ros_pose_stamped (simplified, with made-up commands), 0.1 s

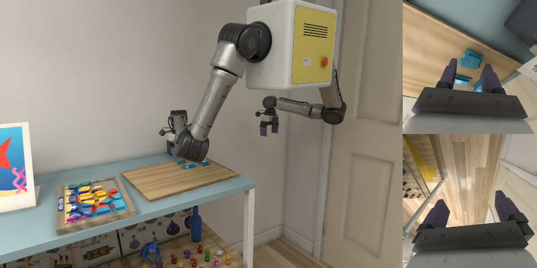R 338 -355 940, 0 0 -100, 0 -100 0, 94. L 428 206 911, 0 0 -100, 17 -99 0, 50. Base. Camera -565 893 1287, 75 -62 -23, -64 -77 -2
right_pose: {position: {x: 0.3385, y: -0.3555, z: 0.9401}, orientation: {x: 1.000, y: 0.000, z: 0.000, w: 0.000}}
right_gripper: {position: 0.0940}
left_pose: {position: {x: 0.4283, y: 0.2062, z: 0.9113}, orientation: {x: -0.996, y: -0.084, z: 0.000, w: 0.001}}
left_gripper: {position: 0.0501}
base: {forward: 0.0000, left: 0.0000, turn_left: 0.000}

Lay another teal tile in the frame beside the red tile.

right_pose: {position: {x: 0.3382, y: -0.3558, z: 0.9401}, orientation: {x: 1.000, y: 0.000, z: 0.000, w: 0.000}}
left_pose: {position: {x: 0.4285, y: 0.2070, z: 0.9071}, orientation: {x: -0.996, y: -0.084, z: -0.001, w: 0.000}}
